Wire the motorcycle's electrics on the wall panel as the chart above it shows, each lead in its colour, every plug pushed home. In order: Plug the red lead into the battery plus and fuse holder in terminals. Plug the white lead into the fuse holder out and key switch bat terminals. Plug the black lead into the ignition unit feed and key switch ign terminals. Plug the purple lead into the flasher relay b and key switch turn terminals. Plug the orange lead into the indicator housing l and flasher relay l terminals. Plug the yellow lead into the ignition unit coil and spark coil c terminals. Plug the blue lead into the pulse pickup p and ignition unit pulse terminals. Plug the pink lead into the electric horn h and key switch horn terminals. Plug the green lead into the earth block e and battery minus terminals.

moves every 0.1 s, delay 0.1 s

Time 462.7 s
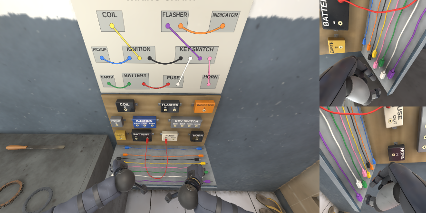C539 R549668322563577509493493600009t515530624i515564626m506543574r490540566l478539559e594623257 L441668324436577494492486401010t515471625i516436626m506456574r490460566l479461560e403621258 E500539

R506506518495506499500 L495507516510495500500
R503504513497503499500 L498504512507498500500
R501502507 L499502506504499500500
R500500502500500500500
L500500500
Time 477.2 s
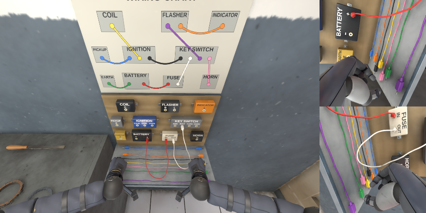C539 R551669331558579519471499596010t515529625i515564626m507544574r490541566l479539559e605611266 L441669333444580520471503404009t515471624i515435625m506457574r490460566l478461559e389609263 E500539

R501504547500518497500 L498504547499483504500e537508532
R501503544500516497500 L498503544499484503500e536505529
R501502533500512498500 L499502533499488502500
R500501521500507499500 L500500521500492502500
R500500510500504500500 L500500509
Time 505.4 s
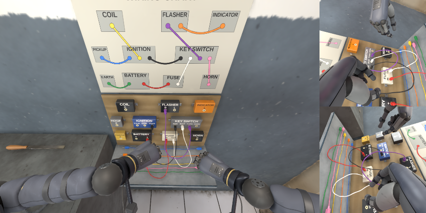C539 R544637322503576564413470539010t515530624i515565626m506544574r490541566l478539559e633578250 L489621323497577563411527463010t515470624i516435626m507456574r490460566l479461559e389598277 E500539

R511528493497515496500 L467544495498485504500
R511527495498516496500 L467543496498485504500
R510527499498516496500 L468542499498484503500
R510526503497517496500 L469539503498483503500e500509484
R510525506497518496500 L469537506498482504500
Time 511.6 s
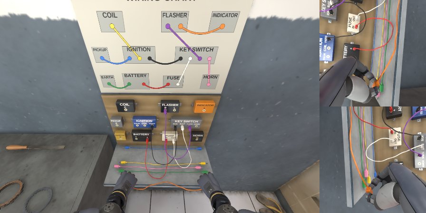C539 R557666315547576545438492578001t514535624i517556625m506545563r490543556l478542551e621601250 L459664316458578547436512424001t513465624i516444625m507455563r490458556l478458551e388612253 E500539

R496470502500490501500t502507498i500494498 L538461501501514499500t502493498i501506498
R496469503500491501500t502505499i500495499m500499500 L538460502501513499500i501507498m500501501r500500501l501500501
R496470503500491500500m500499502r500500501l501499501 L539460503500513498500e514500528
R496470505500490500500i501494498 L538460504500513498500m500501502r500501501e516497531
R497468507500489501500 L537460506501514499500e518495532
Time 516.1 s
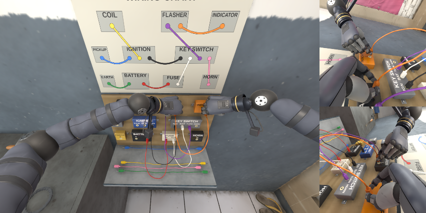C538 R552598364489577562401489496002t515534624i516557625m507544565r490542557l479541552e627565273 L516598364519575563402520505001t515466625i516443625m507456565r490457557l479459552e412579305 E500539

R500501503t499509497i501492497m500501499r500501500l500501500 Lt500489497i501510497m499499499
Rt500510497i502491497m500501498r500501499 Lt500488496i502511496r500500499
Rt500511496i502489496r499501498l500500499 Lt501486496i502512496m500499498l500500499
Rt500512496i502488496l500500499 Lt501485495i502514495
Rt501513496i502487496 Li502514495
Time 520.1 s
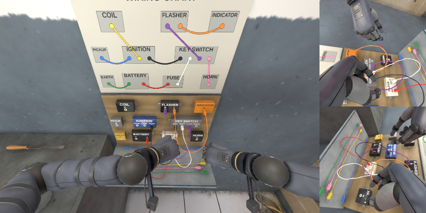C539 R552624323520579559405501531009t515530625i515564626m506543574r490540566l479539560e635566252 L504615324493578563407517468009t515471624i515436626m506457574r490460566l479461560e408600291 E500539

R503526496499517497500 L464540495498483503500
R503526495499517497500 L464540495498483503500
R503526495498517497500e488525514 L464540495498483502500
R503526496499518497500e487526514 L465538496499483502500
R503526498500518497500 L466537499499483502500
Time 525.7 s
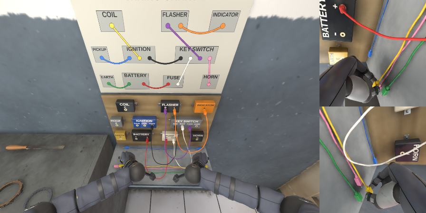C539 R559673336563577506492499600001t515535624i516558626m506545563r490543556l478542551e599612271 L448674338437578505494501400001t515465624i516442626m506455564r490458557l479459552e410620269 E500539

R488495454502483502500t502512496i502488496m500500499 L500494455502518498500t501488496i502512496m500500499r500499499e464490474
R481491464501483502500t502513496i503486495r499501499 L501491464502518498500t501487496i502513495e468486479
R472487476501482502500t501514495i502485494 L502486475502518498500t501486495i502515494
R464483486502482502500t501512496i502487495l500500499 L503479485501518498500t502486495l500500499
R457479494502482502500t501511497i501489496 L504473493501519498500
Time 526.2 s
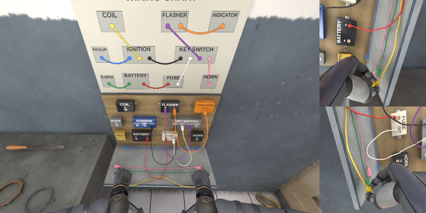C539 R551669316555578528461495592000t516536624i516557626m506545563r490543556l479542551e610609262 L449669318445579527462506408000t515464624i516443626m506455563r490457556l478458551e391614257 E500539

R453475500502482502500t501507498i501493498 L504468499502519498500t502486496
R452473503502482502500m500500501r500499501l500500501e485503519 L504466502502518498500t501488496i502513495
R452473503502482502500e484501522 L504466503502518498500t501486496i502514495
R453474504502482502500m500500502e482500523 L504465503502519498500t501489497i501510497
R453474505501482502500 L504463504502519498500t502488496i502511496
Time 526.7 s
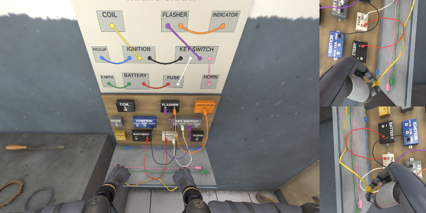C539 R526656316540579547433490574001t515535624i516558626m506545564r490542557l478542551e604611269 L452652317460579546434510426001t515464624i516443626m506455563r490457556l478458551e379600255 E500539

R454473508501482502500 L504460508502518498500t502487495i502513495
R455473512502482502500 L503457512501518498500t502486495i503515494
R456473516502483502500t501508497i501491497l501499501e481489529 L503454516501518498500
R457473519502483502500t501510497i502490497m500500499l501500500e481485531 L504452518502518498500
R458473521502483502500t501511497i502488496r500501499e483482530 L504451520502518498500i502515495
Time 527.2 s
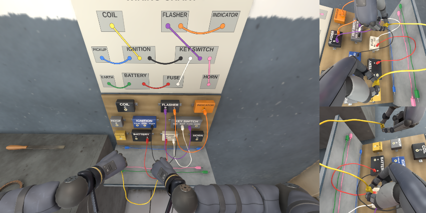C539 R501642322520578560414485548001t515536624i516558626m506545565r490542557l478541552e593609283 L455631322481578559413514453000t516464624i517442626m506455563r490457556l478458551e369581256 E500539

R461475522501483502500t501513496i502487495m500500498e485480528 L503453522501518498500
R469478525501484502500t502514496i502486495l500500499e490478524 L502458526501516498500
R479484531501487502500t502515495i503485494e496477520 L501466531501513498500
R488489537501489502500e501476517 L500474536501511498500
R494492541501490502500e503474515 L500480540501511498500
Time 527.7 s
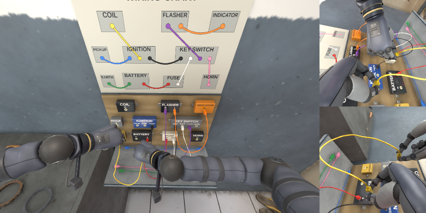C539 R482630335500576565404482521000t515536624i516557626m506545563r490543556l478542551e585598297 L457607335501577564404518481000t516464624i516442626m506455563r490457556l478458551e366565259 E500539

R498494543501490502500t502514495 L499485542501510499500
R499494542501491502500 L499488541501509499500
R500495535500492501500 L499491534501508499500
R499495525500494501500 L500492524501506499500
R500497514t502512496i501488496 L500496513500504499500
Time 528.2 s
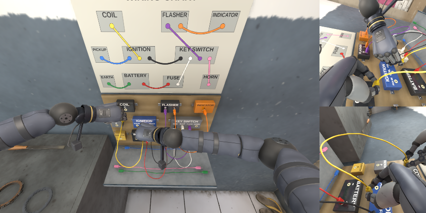C539 R479626355487575565402480504000t515536624i517557626m506545563r490543556l478542551e585584304 L457599356514575564402520498000t516464624i516442626m506455563r490457556l478458551e370562271 E500539

R500498505t502511497i501489497 L500498504t502490497i501510496
Rt501507498i500494498 L500499500501500500500t501494499i500507498l501500501
Rm500500501r500500501l500500501 Lm500500501r500501501
Lt501493498i501507498m500500502
Ri501492498m500500502r500499501l501500501 Lr500501501l500500501
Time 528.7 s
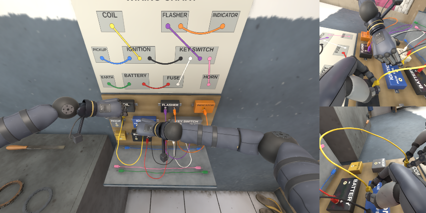C539 R478625360485575565402479502001t516536624i516558626m506545563r490543556l478542551e585581306 L457598360517575564402521501001t516464624i516442626m506455563r490457556l478458551e372563273 E500539

hold
hold
hold
hold
hold
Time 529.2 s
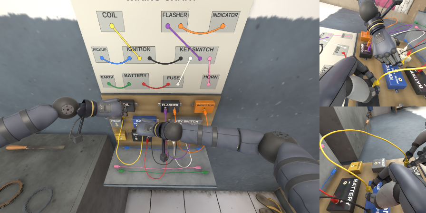C539 R478625359485575565402479502001t516536624i516558626m507545565r490542557l479541552e585581306 L457598360517575564402521501001t516464624i516442626m506455564r490458557l478458552e372563273 E500539

R500501505500498500500 L500500504499501500500
R500501510500496500500 L500499508498503500500
R501500511500496500500 L500499510498503500500
R501500509 L501500509498502500500e504498507
R501500507 L500500507
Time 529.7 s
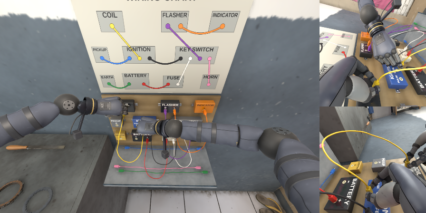C539 R478626362482575564402479498001t516536624i516558626m507545565r490542557l479541552e584577307 L457598362519576562402521504001t516464624i516442626m506455564r490458557l478458552e373564275 E500539

R501499505 L500499505
R502500505 L499500504t499492497i501509497
Rt500509497i502490496m500500499 Lt500490497i502510497m500500499
Rt500510497i502488496r500501499 Lt500489496i502512496r500499499l501500499
Rt500512496i502487495m500500498l500500499 Lt500488496i502513496
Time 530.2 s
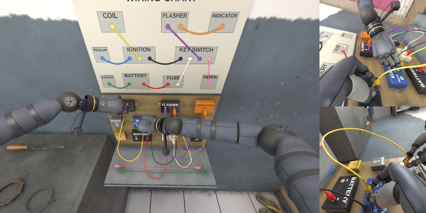C538 R479625365482575564402479497001t517536624i516558626m507545565r490542557l479541552e583576309 L457598364519577561402521504001t517464624i516442626m506455564r490458557l478458552e374563278 E500539

Rt500513496i502486495 L500501503t500486496i502514495m500500499l500500499
Rt499514495i502485494r500500499 Lt500486495i503515494
hold
Lr500500499
Li501515495
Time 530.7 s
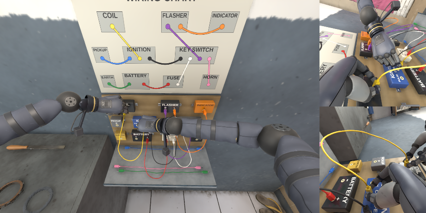C538 R479626365482575564402479497000t516536624i516557626m507545563r490543556l478541551e583576309 L457598364519577561402521504000t517463624i517442626m506455563r490457556l478458551e374563278 E500539

hold
hold
hold
hold
hold
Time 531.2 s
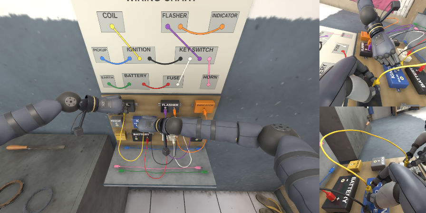C538 R479626365482575564402479497000t516536624i516557625m507545563r490543556l478541551e583576309 L457598364519577561402521504000t517463624i516442626m506455563r490457556l478458551e374563278 E500539

hold
R502502507t500522491i504478490 L498501507t500479492i504523490r500500501
R502503511t502529487i506471486 L497501511t501472487i506531485
R503503513t502530486i506470485 L497502513i505531484
R503503514 L498503514t501472487i504531484r500500499
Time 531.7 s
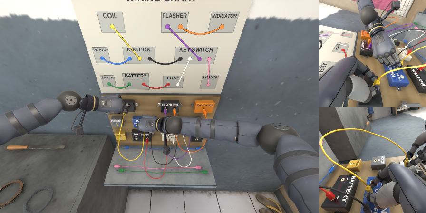C538 R479626367482575563402479497000t516537624i517557625m507545563r490543556l478541551e583575310 L456598366519577561402521504000t517462624i518442626m506455563r490457557l478458551e375564279 E500539

R503503516 L498503516
R504504518 L498503518
R505505519 L497504519
R506505519 L497504517
hold
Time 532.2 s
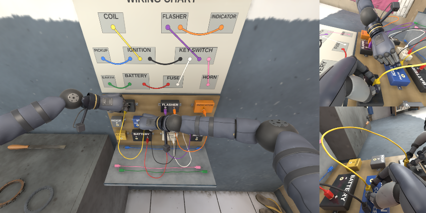C538 R479626370481575563402478496000t518537624i516557626m507545563r490543556l478541551e582573312 L457598369520577560402521505000t518462623i516442626m506455563r490457556l478458551e376565282 E500539

hold
hold
hold
hold
hold
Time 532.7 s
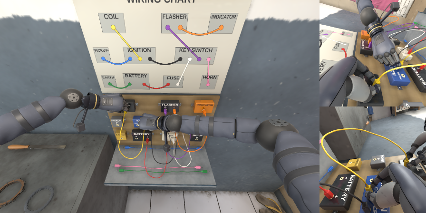C538 R479626370481575563402478496000t518537624i516558626m507545563r490543556l478541551e582572312 L456598370520577560402521505000t518462623i516442626m506455563r490457556l478458551e377565283 E500539

hold
hold
hold
hold
hold
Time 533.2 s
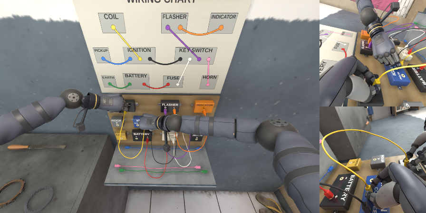C538 R479626370481575563402478496000t518538624i516558626m507545563r490543556l478541551e582572312 L456598370520577560402521505000t518462623i516442626m506455563r490457556l478458551e377565283 E500539

R504504516 L496503515
Rt501527488i506470485 Lt501474488i506530485
R503504510t500514495i502485494 L498503510t500487495i502516494
R500502502500501499500t499500500i500501500 L500501502t499500500i500499500
R499501499t500499500i500502500 L501500499t500502500i500499500
R499500499t500497500i500503500 L502499499t500502500i500497500
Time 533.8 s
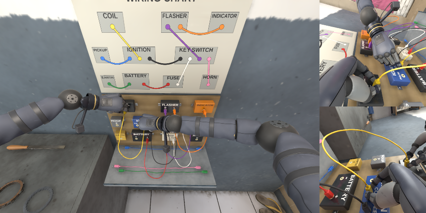C538 R479626368482575563402479496001t518536624i516559626m507545563r490543556l478541551e582573310 L456598367519577561402521505001t518464624i516441626m506455563r490457556l478458551e376564280 E500539

R500497497t500497500i500503500 L502496497t500503500i500497500
R500493493t499491500i499508500m500499503r500499502l500499501 L501493493t499508500i500491500m500501503r500501502l501501502
R501492485t498484500i499515500m500497504r500497504l500499503 L500493485501500501500t497519500i499485500m500502504r500501504l500501503
R502494475500501501500t498477500i499522499m500499507r500498506l501497504 L499497476501499502500t497526499i499479499m500501507r500503505l501503504
R503499463500502501500t498474500i500525499m500500504r500499504l501499505 L499504464500499503500t498527500i499476499m500501507r500501506l501501505e484490476
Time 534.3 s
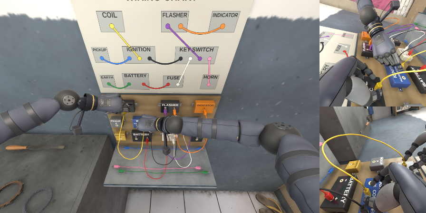C539 R479624363482575563402479497019t517523624i515571626m507543566r490541559l478540553e584574308 L457596362518576562402520504021t517478624i515428626m506457566r490458559l478460553e374563277 E500539

R504504452500502502500t499476500i500523500m500501506 L499510453500498503500t499522500i500477499m500500506
R504507446501502502500t500483500m500500505r500500502l500500502 L499513446500498503500m500500504r500500504l501500503
R504507444501502502500t500492500r500500502l500500502 L499514444500498504500l500500502
R508508448501503501500r500500502e513528477 L499517448500498504500r500500502l500500502
R514511454501504501500r500500502l500500502 L498521454500497504500
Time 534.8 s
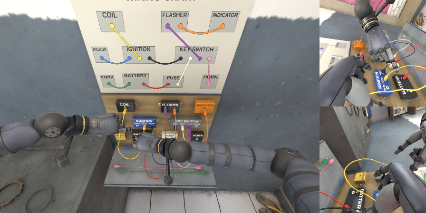C539 R481626337482574565403476500061t515495624i515598626m507543574r490540564l478539558e592590298 L456602337511577563401514500060t515505624i515402625m506457574r490460565l479461558e366559261 E500539

R523516463501505500500r500500502 L497528464500495505500
R533521473501506499500 L496534474501494506500
R542524481501507498500 L495538482501493506500
R546526484501508498500 L494540485501492506500
R547527485502508498500 L494541486501492507500
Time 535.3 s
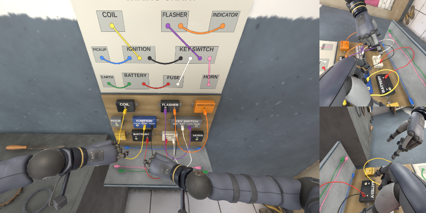C539 R498635321490573568403477510061t515495625i515598626m507543574r490540566l478539559e604601281 L453618321497577564401505490061t515505624i515402625m506457574r490459566l479461559e363562251 E500539

R547527485502508498500e530497458 L494541486502492507500
R547526486502509497500e527493461 L493541488502491507500
R547526488502509497500 L493541490502491506500
R547527494501510495500 L493540494503490506500e508525506
R547527499501512493500 L494539500503489505500
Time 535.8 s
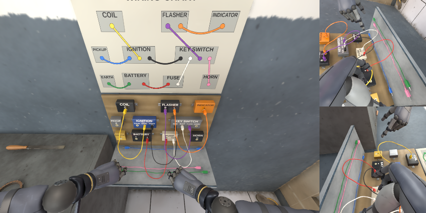C539 R524649314504571571405480525061t515495625i515598626m507543574r490540566l478539559e620599259 L449640315478573564404494474061t515505624i515402625m506457574r490459566l479461559e365574252 E500539

R547526505501514492500 L494538506503488505500
R547526508501514491500 L494538509504487504500
R546526510501514490500 L494537510505487504500
R545526511501514490500e501501497 L494537511504487504500
R540523516501514491500e497504503 L495532517504488504500
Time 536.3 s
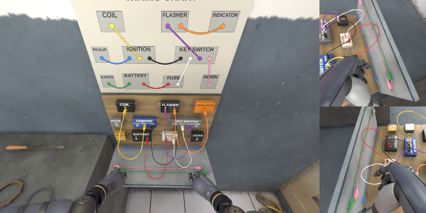C539 R550663317532567567412494548061t515495625i515598626m507543574r490540566l478539559e624597249 L445661318458567562413489452061t515505624i515402625m506457574r490459566l479461559e372590255 E500539

R532518524501512491500 L496525525504489504500
R520512535500511492500 L498517534503491503500
R510508544500510494500 L500510543503492502500e521513523
R504504549500509495500 L501505549503493502500e522510527
R503503551500508495500 L501504552503493502500e524509526
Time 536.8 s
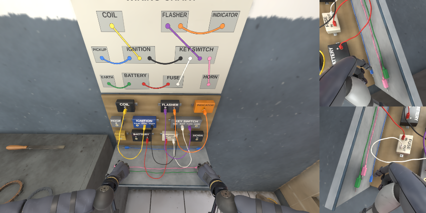C539 R563670334554560559424505565061t515495625i515598626m507543574r490540566l478539559e619601255 L443670335444560557424488437061t515505624i515402625m506457574r490459566l479461559e383602263 E500539

R502503550500507495500 L501503550502493502500e525508524
R502503547500507495500 L501502547502494502500e525507524
R502502538500506496500 L501502538502495502500e521505519
R501501527500504498500 L501501527502496501500
R500500515500502499500 L500500515
